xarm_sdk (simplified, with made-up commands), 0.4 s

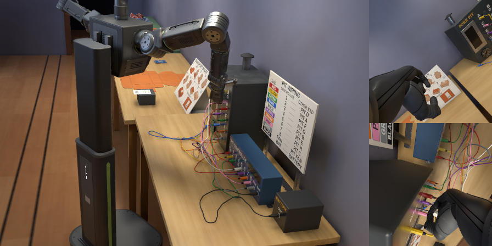R 413 -327 306, 82 53 -23, -22 -9 -97, 0, tips 14 35 89, 16 42 91, 5 38 52, -9 37 47, -19 35 42. L 402 299 353, 29 -17 -94, -82 47 -34, 13, tips 14 -22 90, 14 -58 92, 5 -37 62, -8 -34 55, -18 -33 50. Base. Camera -1005 -1518 994, 64 65 -42, 73 -68 5
right.set_servo_cartesian([412.6, -327.4, 306.0, -103.6, 2.8, -57.8])
right.set_gripper_position(0)
right.move_thumb(14.4, 34.5, 88.7)
right.move_index(16.2, 41.6, 90.9)
right.move_middle(5.4, 37.7, 51.6)
right.move_ring(-8.9, 36.9, 46.6)
right.move_little(-18.7, 35.2, 42.4)
left.set_servo_cartesian([402.3, 298.7, 352.5, -160.4, -0.1, -120.1])
left.set_gripper_position(138)
left.move_thumb(14.3, -21.5, 90.5)
left.move_index(14.3, -57.6, 91.6)
left.move_middle(5.4, -36.7, 62.2)
left.move_ring(-8.0, -34.0, 55.1)
left.move_little(-17.8, -32.9, 50.3)
base.move(0.0, 0.0, 0.0)

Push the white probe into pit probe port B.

right.set_servo_cartesian([411.1, -327.7, 306.5, -103.5, 2.8, -57.8])
right.set_gripper_position(28)
right.move_thumb(14.2, 28.8, 90.1)
right.move_index(16.4, 49.6, 92.0)
right.move_middle(5.4, 36.9, 61.3)
right.move_ring(-8.8, 34.4, 51.6)
right.move_little(-17.8, 33.1, 49.4)
left.set_servo_cartesian([400.8, 298.2, 353.6, -160.4, -0.1, -120.1])
left.set_gripper_position(141)
left.move_thumb(14.4, -21.4, 90.5)
left.move_index(14.3, -57.9, 91.6)
left.move_middle(5.4, -36.4, 62.0)
left.move_ring(-8.0, -33.9, 54.8)
left.move_little(-17.7, -33.0, 50.3)
